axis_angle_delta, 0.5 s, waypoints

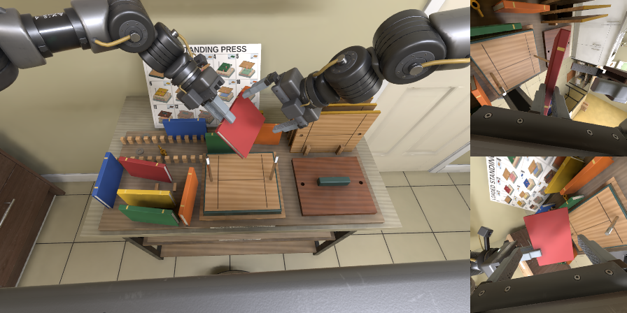R 508 -94 318, 32 63 -71, -31 -63 -71, 110. L 508 -6 298, -32 -63 -71, -32 -64 70, 14. Base. Camera 121 -4 722, 55 -3 -84, -6 -100 0

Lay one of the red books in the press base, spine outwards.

right position: 1.5 3.2 -4.1; rotation: 0.10 0.99 -0.03 0.5
left position: 0.0 0.0 0.0; rotation: -1.00 0.08 0.00 0.5; gripper: 0.7
